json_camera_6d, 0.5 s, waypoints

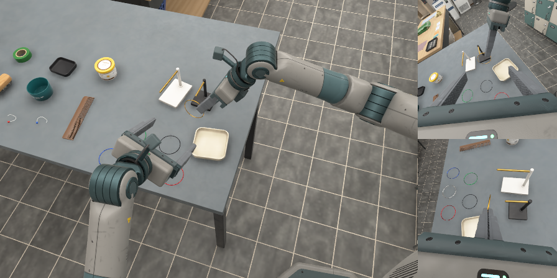R -19 -92 995, -55 36 76, 44 -65 62, 1. L -94 -7 846, 30 -36 88, 84 54 -7, 111. Camera 916, -5 -51 -86
{"right": {"position": [-0.019, -0.092, 0.995], "rotation": [-0.713, -0.672, -0.200, 0.436, -0.648, 0.624], "gripper": 0.001}, "left": {"position": [-0.094, -0.007, 0.846], "rotation": [0.455, -0.761, -0.463, 0.837, 0.543, -0.070], "gripper": 0.111}}

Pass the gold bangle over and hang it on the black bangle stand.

{"right": {"position": [-0.024, -0.108, 1.021], "rotation": [-0.766, -0.601, -0.227, 0.456, -0.757, 0.468], "gripper": 0.000}, "left": {"position": [-0.099, -0.005, 0.845], "rotation": [0.420, -0.795, -0.437, 0.866, 0.495, -0.069], "gripper": 0.111}}
